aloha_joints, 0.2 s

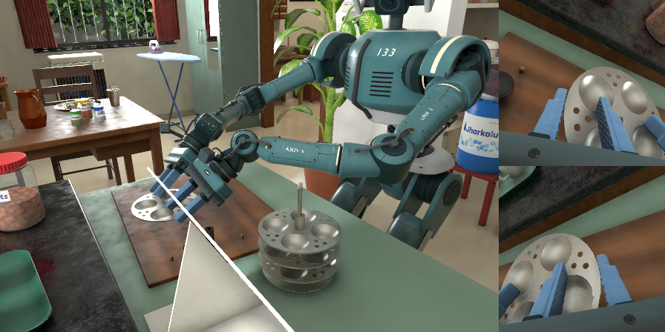R joints 66 16 -69 64 30 -47 -118, 723 -66 876, 78 19 -60, 3 -96 -26, 36. L joints 63 13 -65 65 21 -54 -112, 715 58 876, 80 -11 -59, 7 -96 27, 36. Torso joints 347. Base. Camera 911 763 1270, -44 -82 -38, -88 48 -3
[1.093, 0.227, -1.132, 1.141, 0.360, -0.935, -1.947, 0.33, 1.146, 0.281, -1.209, 1.112, 0.527, -0.812, -2.063, 0.33, 0.347, 0.000, 0.000, 0.000]

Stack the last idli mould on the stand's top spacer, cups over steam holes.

[1.109, 0.315, -1.103, 1.322, 0.385, -1.065, -1.918, 0.32, 1.196, 0.273, -1.202, 1.195, 0.594, -0.881, -2.097, 0.32, 0.347, 0.000, 0.000, 0.000]
